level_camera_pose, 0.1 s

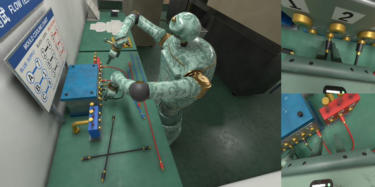R -195 583 849, -46 89 5, 10 0 99, 34. L -189 729 596, -45 89 -8, -18 -1 98, 17. Base. Camera 790, 6 74 67, 100 -9 0
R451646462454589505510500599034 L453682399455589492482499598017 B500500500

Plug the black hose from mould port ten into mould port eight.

L449682399454589493482499598000
